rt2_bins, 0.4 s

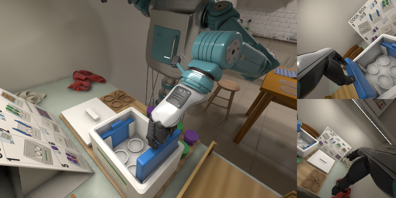R 405 -38 495, 0 0 -100, 100 0 0, 96, tips 15 -12 123, 21 106 124, 4 106 125. L 588 436 239, 0 0 -100, -100 -6 0, 25, tips 14 -19 124, 15 -72 125, 6 -45 62. Camera 764 555 501, -57 -58 -59, -75 66 8

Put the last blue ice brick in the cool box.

0 128 128 128 128 128 128 0 128 128 128 128 128 128 128 128 128 128 128 67 128 128 128 229 128 128 128 128 128 128 128 128 128
